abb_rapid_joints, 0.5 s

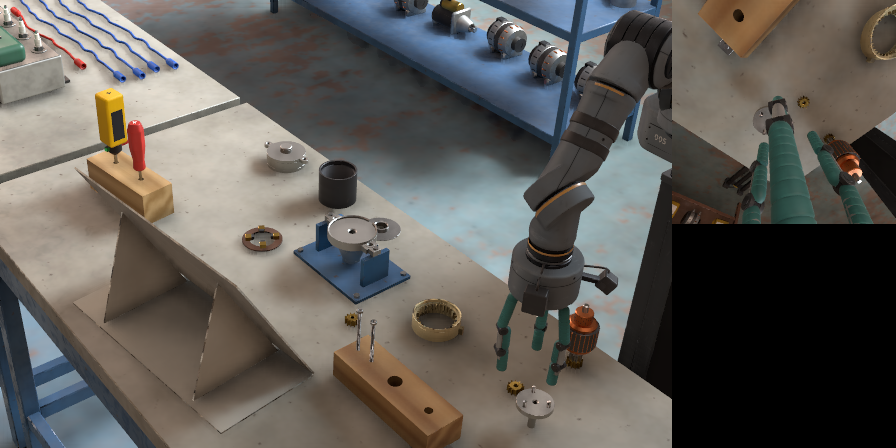R joints -20 9 51 88 -12 48 -2, 622 131 913, -1 0 -100, 0 -100 0, 72. Torso joints 835. Base. Camera 1571 839 1953, -51 -64 -57, -79 61 2
MoveAbsJ [-19.8,9.2,51.4,88.2,-12.5,47.7,-1.6], vmax, fine, tool0;
g_MoveTo 72.1;
Set_torso [834.8];
Set_base [0.0,0.0,0.0];

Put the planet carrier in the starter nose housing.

MoveAbsJ [-21.4,8.1,56.0,84.5,-11.8,46.0,1.3], vmax, fine, tool0;
